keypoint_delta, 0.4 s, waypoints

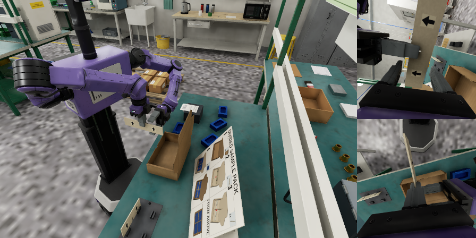R -175 586 684, 0 100 0, 38 0 92, 2. L -132 600 678, -39 0 -92, 0 100 0, 72. Base. Camera 820, 0 63 77, 100 0 0

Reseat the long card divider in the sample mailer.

R500500501502499502499500494 L507500518501501500501501500 B500500500
